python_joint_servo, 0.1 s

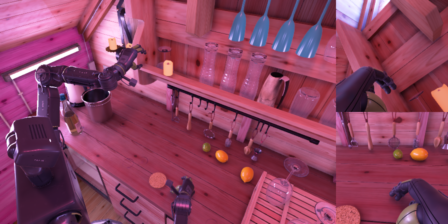R joints 84 55 -103 103 -98 20 -130, 520 -116 27, -8 61 -79, 98 20 6, 72, tips 13 5 125, 23 92 126, 6 91 126, -10 40 65, -21 39 59. L joints -23 145 55 102 43 -81 88, 550 269 550, 76 45 -47, -40 -24 -88, 45, tips 15 -17 124, 23 -77 125, 7 -77 125, -10 -40 66, -21 -39 60. Torso joints 357. Camera 190 -561 1001, 39 64 -66, 85 -52 0
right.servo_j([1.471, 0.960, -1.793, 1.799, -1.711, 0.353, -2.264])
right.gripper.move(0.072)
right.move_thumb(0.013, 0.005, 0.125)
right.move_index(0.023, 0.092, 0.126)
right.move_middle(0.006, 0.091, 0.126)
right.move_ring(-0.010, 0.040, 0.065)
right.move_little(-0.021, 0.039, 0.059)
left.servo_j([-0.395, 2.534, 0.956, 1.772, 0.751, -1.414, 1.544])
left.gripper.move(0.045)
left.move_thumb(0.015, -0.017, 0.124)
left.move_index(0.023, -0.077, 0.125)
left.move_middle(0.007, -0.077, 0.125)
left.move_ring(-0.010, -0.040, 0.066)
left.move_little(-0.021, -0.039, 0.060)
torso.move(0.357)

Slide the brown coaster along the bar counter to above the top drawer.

right.servo_j([1.450, 0.969, -1.765, 1.915, -1.958, 0.396, -2.011])
right.gripper.move(0.069)
right.move_thumb(0.015, -0.001, 0.124)
right.move_index(0.023, 0.094, 0.125)
right.move_middle(0.007, 0.094, 0.125)
right.move_ring(-0.010, 0.040, 0.066)
right.move_little(-0.021, 0.039, 0.060)
left.servo_j([-0.392, 2.530, 0.956, 1.776, 0.751, -1.415, 1.543])
left.gripper.move(0.046)
left.move_thumb(0.015, -0.016, 0.124)
left.move_middle(0.006, -0.077, 0.125)
